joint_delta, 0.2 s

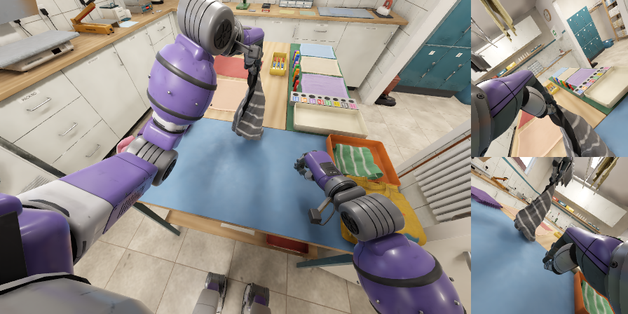R joints 7 30 -15 136 12 -51 17, 421 -123 88, 44 16 -88, 83 30 47, 0, tips 14 43 124, 22 51 125, 4 50 125, -13 51 122. L joints 65 13 -23 109 21 -86 17, 590 62 293, 40 -13 -91, -87 27 -42, 0, tips 16 -40 125, 22 -54 127, 4 -51 125, -13 -47 122. Torso joints 497. Base. Camera 121 16 501, 58 13 -80, 21 -98 0

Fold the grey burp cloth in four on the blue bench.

R499500500499500501500501t501505499i500497499m500499500 L504501465523462467556500t502478490i497518493m501507496r500500500 B500500500
